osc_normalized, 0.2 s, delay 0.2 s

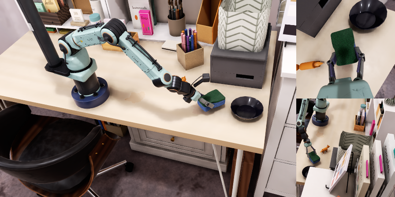R 106 -518 799, 52 -37 -77, -58 -82 0, 50. Camera -617 -797 1584, 57 44 -69, 49 -86 -15

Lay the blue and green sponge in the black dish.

[0.057, -0.198, 0.105, 0.000, 0.000, -0.206, -0.05]
